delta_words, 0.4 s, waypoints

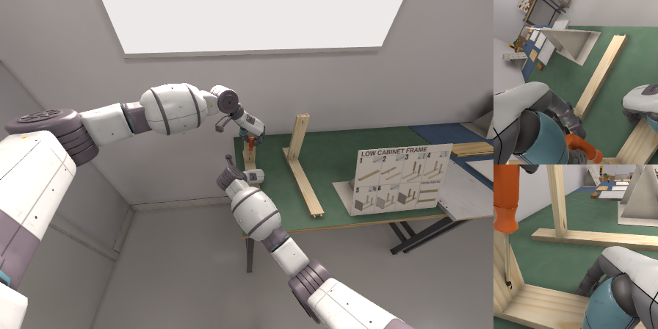R 30 718 597, -7 84 54, 99 1 12, 34, tips 22 21 153, 22 95 155, 9 56 79. L 19 508 650, -5 92 40, -99 -10 11, 10, tips 22 -44 152, 35 -78 155, 8 -71 154. Base. Head 2 46. Camera 1538, 0 72 70, 100 0 0

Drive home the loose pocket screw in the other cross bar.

R right 0 tipaway 0 close 16t502529494i504470494m500500500 L right 4 down 3 away 3 tipnear 2 cw 36 tipleft 13 close 10t501478492i495522491m500510495 B500500500
